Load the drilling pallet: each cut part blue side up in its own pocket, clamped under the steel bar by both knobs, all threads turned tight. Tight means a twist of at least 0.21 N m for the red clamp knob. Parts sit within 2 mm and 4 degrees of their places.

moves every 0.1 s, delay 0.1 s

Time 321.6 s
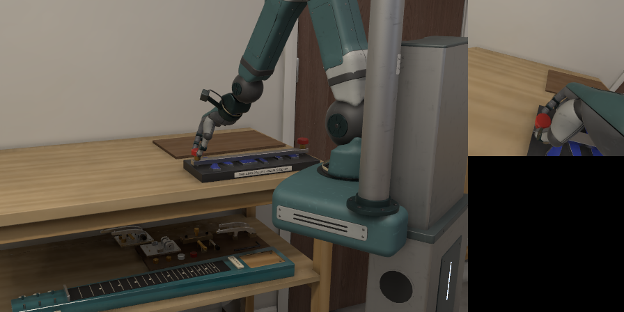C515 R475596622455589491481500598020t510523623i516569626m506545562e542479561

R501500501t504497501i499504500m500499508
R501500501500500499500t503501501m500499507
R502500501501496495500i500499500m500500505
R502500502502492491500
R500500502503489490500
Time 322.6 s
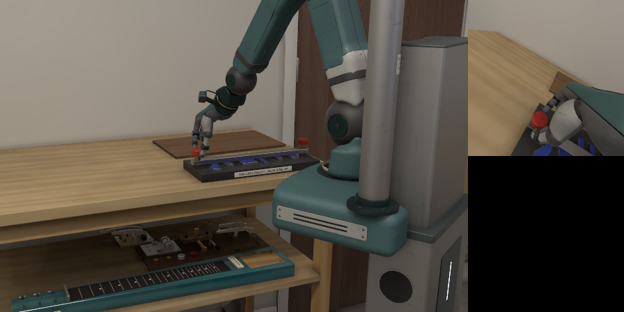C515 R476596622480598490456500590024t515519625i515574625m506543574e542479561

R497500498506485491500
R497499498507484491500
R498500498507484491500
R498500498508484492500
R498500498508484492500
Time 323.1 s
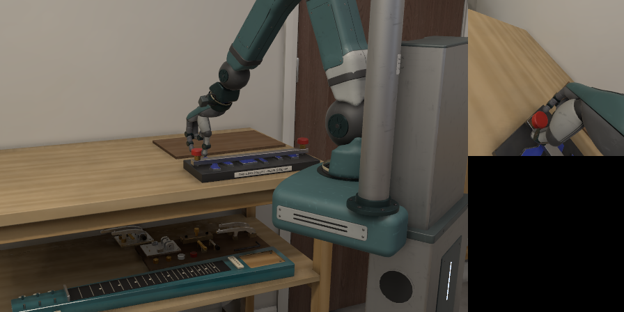C515 R476596622499600499432500574024t515519625i515574625m506543574e541479561

R498499498509483493500
R498500498509483493500
R499500497510484494500
R499500497510485495500
R499500497510485495500
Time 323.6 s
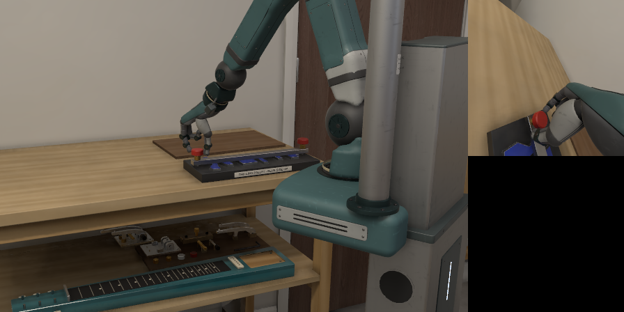C515 R476596622509598516414500551024t515519625i515574625m506543574e541479560

R500501497510486495500
R500501498510487496500
R500501498506492498500
hold
hold
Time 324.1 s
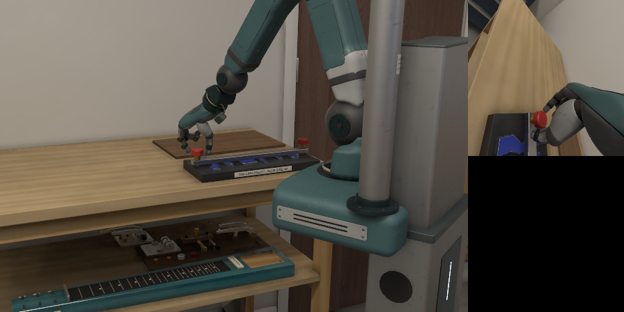C515 R476596621511594532405500532024t515519625i515574625m506543574e541479559

R500500500500500500500t501506500i500495500
Rt501512500i500489500
Rt500512500i500489500
Rt500508500i500492500
Rt501512496i502489496m500500499
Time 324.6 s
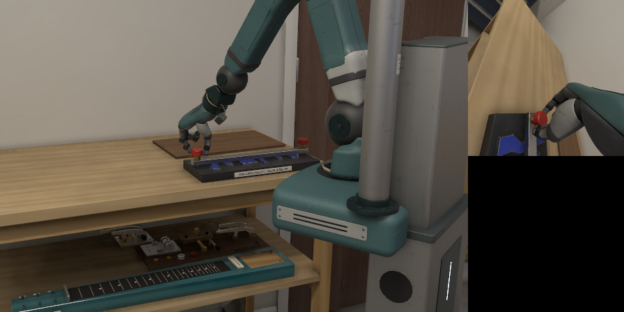C515 R476596621511594532405500532015t515526625i515568626m506543574e541479559

Rt503525491i504476491m500500497
R500500501499501500500t504535485i506467485
R500499501496505501500i505468486m500500497
R500499502492510503500t504536485i505466485m500500497
R500499502490513504500m500500497
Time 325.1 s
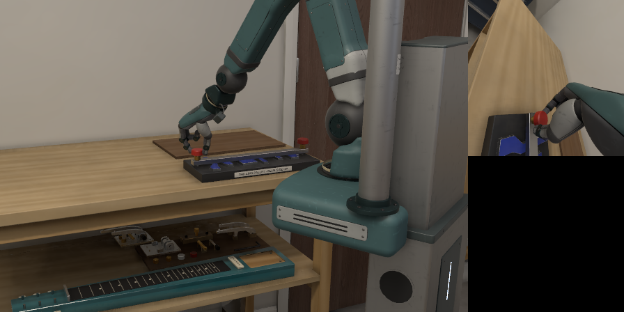C515 R476596621511596526408500538013t514527624i515567625m506543570e541479560

R500499502490514505500m500500497
R500499502490515505500
R501499502490515506500t508536484m500500497
R501499503491516506500
R501499503491516507500t512536484m500500497
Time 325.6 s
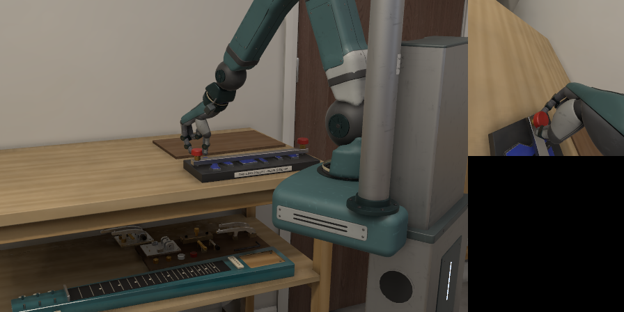C515 R475596622505600508421499561012t509528624i518566625m506543566e541479560

R501499503491516507500
R502499503492516507500t515536485m500501498
R503499503492516508500t517536485i503469486
R503499503493515508500
R502499503495510505500t519536485m500501499
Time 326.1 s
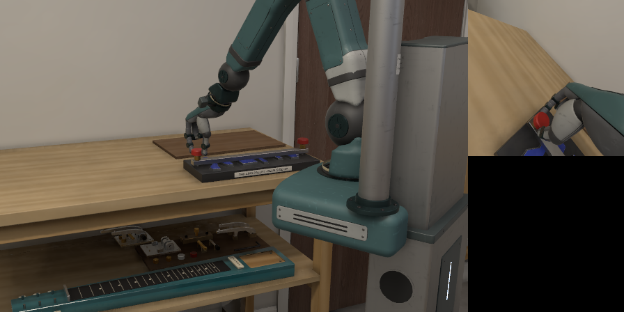C515 R475596622492600495440499580012t505528623i517565625m506544563e541479561

Rt521537484
hold
Rt524537484i505470487
Rt517529490i503477491
Rt507510499i501492498
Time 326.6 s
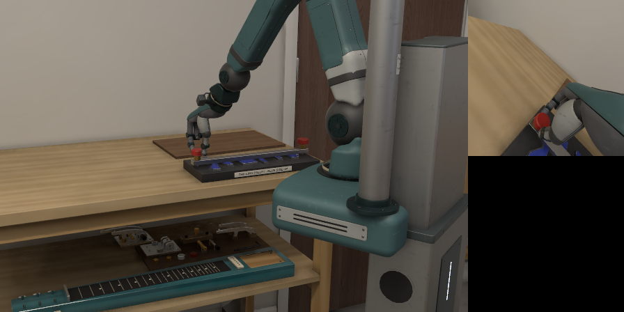C515 R475596622490599493443500582012t505527623i516565625m506545563e541479561

Rt499499500i500501500
Rt500497500i500503500
Rt500496499i500505500
Rt506491500i500510500m500499505
R501500499t509493500i499508500m500498507
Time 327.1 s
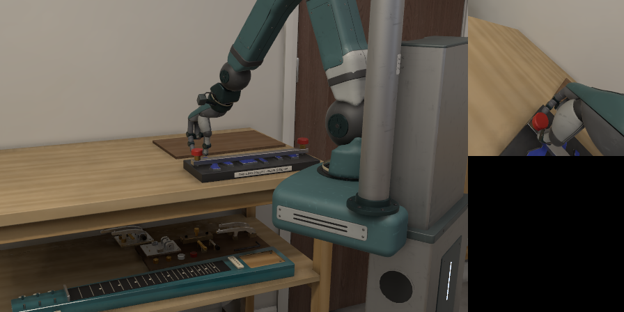C515 R476596622490599493444500583020t505522623i516570625m506545563e541479561

Rt509496501i499503500m500499508
R500500500t505500501m500500506
Rt503502500m500500505
Rt502502500
Rt501501500
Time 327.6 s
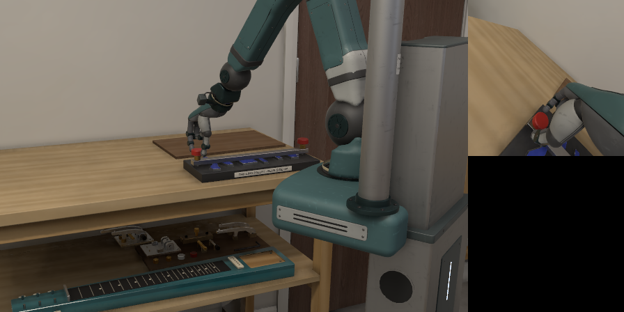C515 R476596622490599493444500583024t515519624i515574625m506543574e541479561

hold
R500499500
R500492500
R500482499t500494500i499507500
R500471495500498500500t500482500i499519500
R500462490501496499500t501472500i500528500
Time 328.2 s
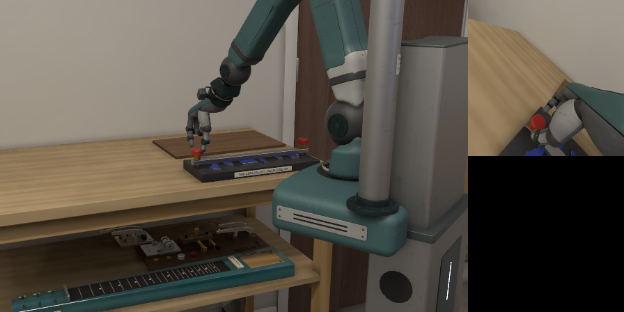C515 R476589621490599493443500582033t515514624i515581625m506543574e545477557

R500459480502492497500t501474499i501524499
R500460471503488496500i501514498
R500464464504485496500t500494498
R501469463504484496500i500502499
R501476468503486496500
